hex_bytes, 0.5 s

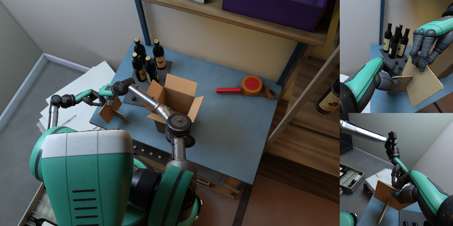R -410 1247 598, -18 97 -18, -89 -8 45, 0, tips 16 41 124, 25 54 126, 6 52 124, -10 42 56, -22 42 51. L -459 1310 630, 71 65 -28, -41 6 -91, 0, tips 14 -40 124, 25 -51 125, 4 -53 125, -10 -43 56, -22 -42 51. Base. Camera 1448, -7 92 39, 100 8 0

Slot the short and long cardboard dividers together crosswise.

7837CC91A7FB8217F2FFF8008008008008008008008008008008008008008008007FD7A5807800800800FFF800800800800800800800800800800800800800800800800800800
